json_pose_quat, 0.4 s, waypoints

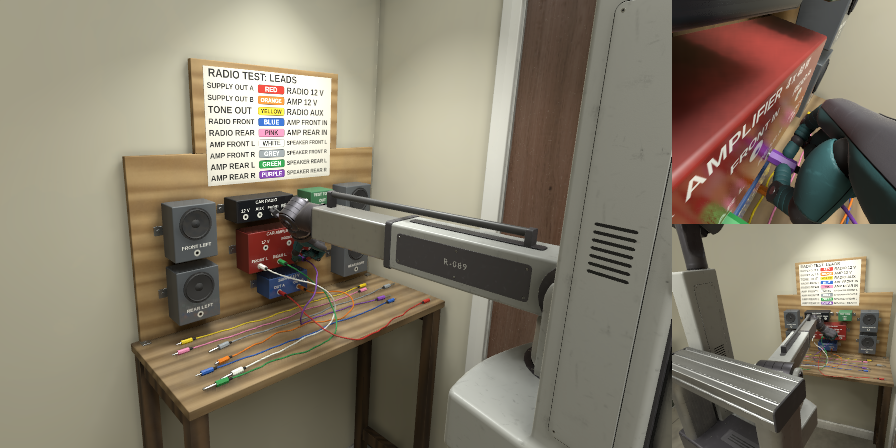R 838 86 1000, 38 12 -92, 30 -95 0, 0, tips 18 37 104, 19 58 103, 7 32 69, -8 29 64, -17 31 56. Base. Camera -273 644 1419, 83 -50 -24, -51 -86 2
{"arm": {"position": [0.838, 0.086, 1.000], "rotation": [0.029, -0.968, -0.149, -0.202], "gripper": 0.000, "thumb": [0.018, 0.037, 0.104], "index": [0.019, 0.058, 0.103], "middle": [0.007, 0.032, 0.069], "ring": [-0.008, 0.029, 0.064], "little": [-0.017, 0.031, 0.056]}, "base": [0.000, 0.000, 0.000]}

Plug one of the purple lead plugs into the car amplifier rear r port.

{"arm": {"position": [0.849, 0.088, 1.001], "rotation": [0.029, -0.967, -0.150, -0.202], "thumb": [0.023, 0.063, 0.081], "index": [0.025, 0.035, 0.082], "middle": [0.007, 0.032, 0.070], "ring": [-0.008, 0.029, 0.063], "little": [-0.016, 0.031, 0.056]}}
